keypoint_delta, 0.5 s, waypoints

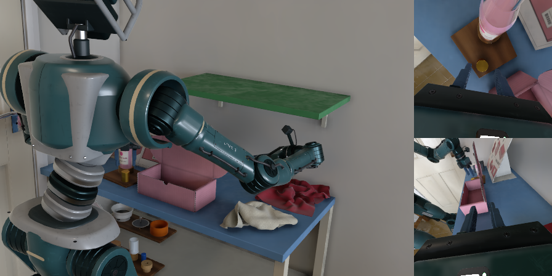R 181 537 1426, -79 33 52, 54 -1 84, 28. L -279 640 1619, -3 98 21, 99 0 13, 51. Base. Camera 726, 1 31 95, 100 -5 0

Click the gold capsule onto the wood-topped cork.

R500500500 L500551497499499499500499498
